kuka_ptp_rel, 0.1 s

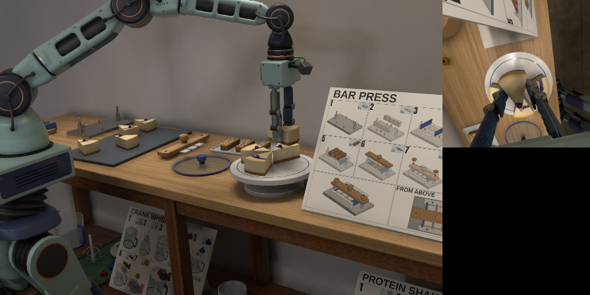R joints 45 56 -16 49 14 77 31, 440 -513 155, -1 1 -100, -100 -3 1, 42. Torso joints 413. Base. Camera -711 -1234 538, 75 60 -29, 61 -79 -8

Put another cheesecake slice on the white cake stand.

PTP_REL {A1 0.24, A2 1.06, A3 -0.14, A4 -1.18, A5 0.15, A6 0.25, A7 0.88}
GRIP(41.2)
